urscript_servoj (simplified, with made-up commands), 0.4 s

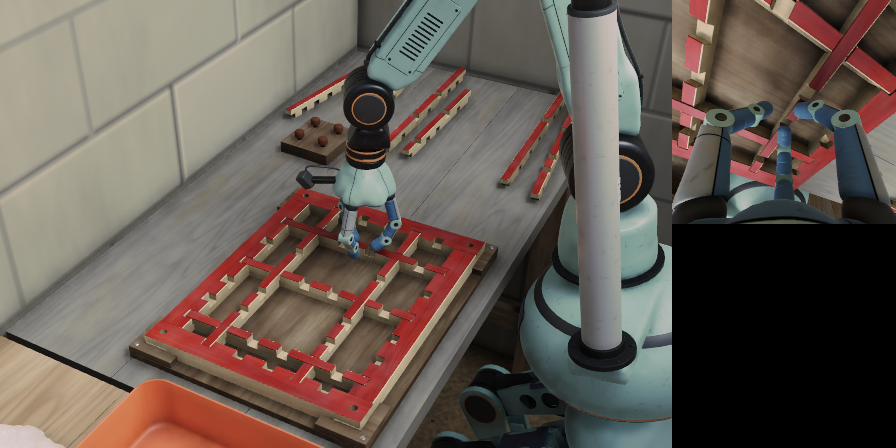R joints -25 3 133 -5 32 119, 279 150 48, 0 4 -100, 0 -100 -4, 29, tips 0 -23 146, 18 11 145, -19 11 146. Torso joints 166. Base. Camera -245 1161 889, 40 -71 -58, -87 -49 0
servoj([-0.4426, 0.0590, 2.3264, -0.0849, 0.5609, 2.0724])
rq_move(204)
set_thumb([0.000, -0.023, 0.146])
set_index([0.018, 0.011, 0.145])
set_middle([-0.019, 0.011, 0.146])
set_torso([0.166])
set_base([0.000, 0.000, 0.0000])

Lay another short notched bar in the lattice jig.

servoj([-0.4422, 0.0452, 2.3273, -0.0869, 0.5722, 2.0730])
rq_move(194)
set_index([0.022, 0.012, 0.148])
set_middle([-0.023, 0.012, 0.147])
set_base([0.000, 0.000, 0.0001])
